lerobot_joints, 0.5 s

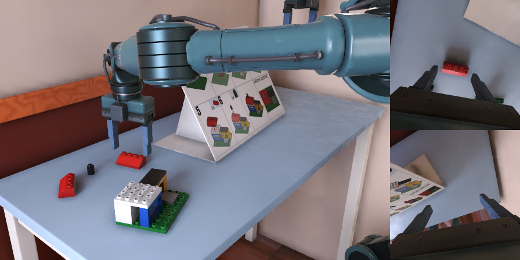R joints 100 38 -82 76 -85 106 -141, 539 -238 246, -1 1 -100, 0 -100 -1, 110. L joints 86 54 -98 75 90 -79 -43, 530 379 45, 0 0 -100, -90 -44 0, 78. Torso joints 291. Base. Camera -191 785 414, 71 -59 -37, -64 -77 0
{"right_j1.pos": 99.8, "right_j2.pos": 38.0, "right_j3.pos": -82.0, "right_j4.pos": 75.5, "right_j5.pos": -85.2, "right_j6.pos": 105.5, "right_j7.pos": -141.2, "right_grip.pos": 100, "left_j1.pos": 86.0, "left_j2.pos": 53.8, "left_j3.pos": -97.6, "left_j4.pos": 74.9, "left_j5.pos": 90.5, "left_j6.pos": -79.0, "left_j7.pos": -42.9, "left_grip.pos": 71, "t1.pos": 291.2, "forward.pos": 0.0, "left.pos": 0.0, "turn_left.pos": 0.0}

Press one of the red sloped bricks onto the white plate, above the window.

{"right_j1.pos": 99.7, "right_j2.pos": 38.0, "right_j3.pos": -82.0, "right_j4.pos": 75.5, "right_j5.pos": -85.2, "right_j6.pos": 105.5, "right_j7.pos": -141.2, "right_grip.pos": 100, "left_j1.pos": 82.9, "left_j2.pos": 53.1, "left_j3.pos": -97.6, "left_j4.pos": 73.7, "left_j5.pos": 89.7, "left_j6.pos": -75.7, "left_j7.pos": -43.4, "left_grip.pos": 34, "t1.pos": 291.2, "forward.pos": -0.1, "left.pos": 0.2, "turn_left.pos": 0.0}
